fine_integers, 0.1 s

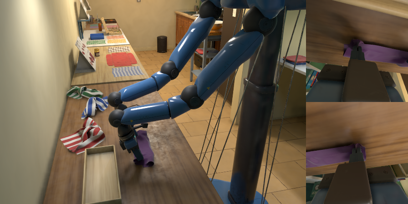R 520 -69 830, -37 0 -93, -1 -100 1, 2. L 524 127 829, -37 0 -93, 0 -100 0, 2. Base. Camera 647 1065 1540, -18 -89 -42, -98 21 -2
51988,-6860,82994,30824,-159,-5875,200,52397,12725,82931,-30808,57,5951,209,0,0,0

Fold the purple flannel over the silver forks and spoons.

51996,-6862,83015,30824,-161,-5869,3000,52385,12729,82931,-30814,57,5942,3009,-12,-1,3
